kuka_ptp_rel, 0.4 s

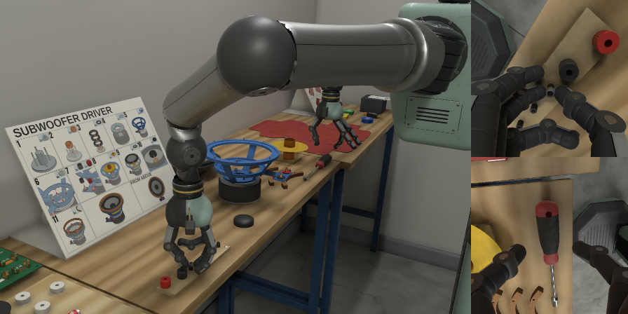R joints 114 75 -129 118 -73 -2 -48, 401 -406 930, -1 0 -100, -100 2 1, 50, tips 0 -35 145, 23 102 129, 0 32 146, -23 100 132. L joints 102 67 -126 109 -65 -2 -19, 431 392 880, -4 -2 -100, 86 50 -4, 8, tips 0 14 146, 23 -15 147, 0 -11 147, -23 20 108. Torso joints 785. Base. Camera -15 1076 1380, 43 -84 -32, -88 -47 3

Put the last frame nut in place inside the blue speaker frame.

R: GRIP(49.6)
L: GRIP(21.7)
L: SET_thumb({thumb_x 0.0, thumb_y -1.6, thumb_z -1.0})
L: SET_middle({middle_x 0.0, middle_y -4.3, middle_z 0.2})
